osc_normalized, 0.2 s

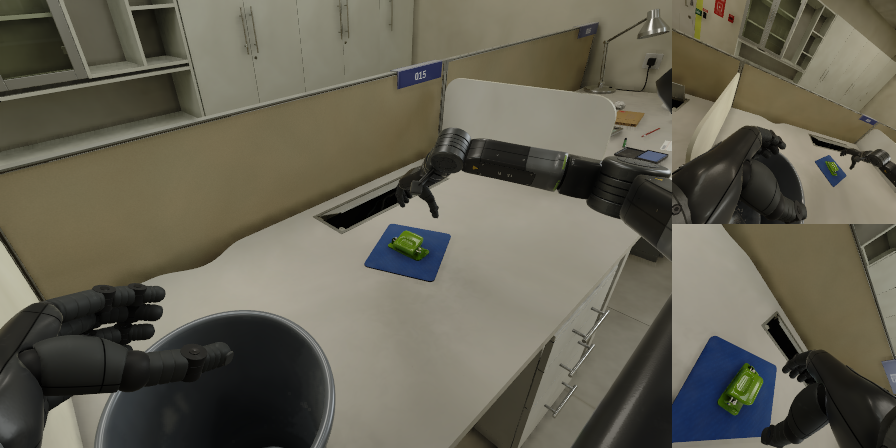R 619 -415 153, 1 -32 -95, 100 6 -1, 81, tips 15 -1 125, 21 94 125, 4 95 126, -12 95 122, -28 95 107. L 329 234 426, 13 -88 -47, -98 -17 4, 80, tips 15 1 125, 21 -94 126, 4 -94 126, -12 -95 122, -28 -96 107. Camera 87 260 633, 68 -52 -52, -64 -77 -6

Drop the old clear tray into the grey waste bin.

done
